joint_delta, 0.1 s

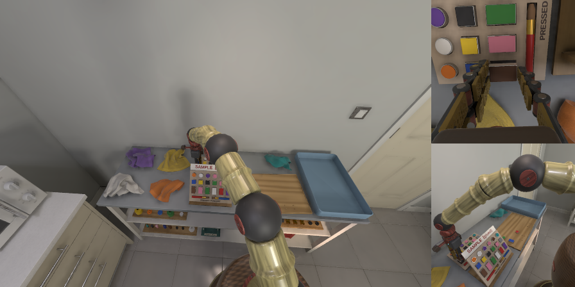R joints -11 48 24 54 0 53 117, 773 139 857, 0 0 -100, -96 28 0, 41. Torso joints 246. Base. Camera 62 177 1742, 70 -16 -69, -22 -98 0

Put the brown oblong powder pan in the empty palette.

R500500501501504498498494 B500500500
